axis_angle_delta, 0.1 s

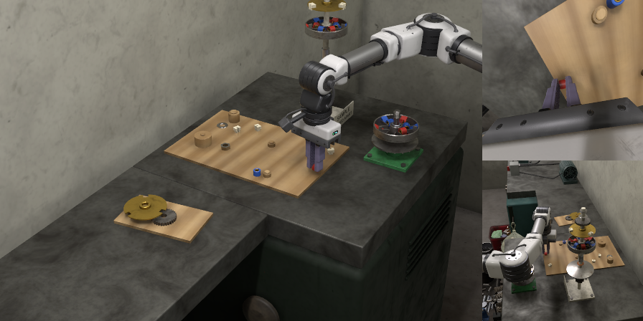R 741 47 892, 1 0 -100, 87 -50 1, 13. Base. Camera 465 1569 1856, 25 -82 -52, -96 -27 -3

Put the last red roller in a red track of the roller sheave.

position: -1.5 -1.3 2.8; rotation: 0.00 -0.01 -1.00 5.2; gripper: 1.0
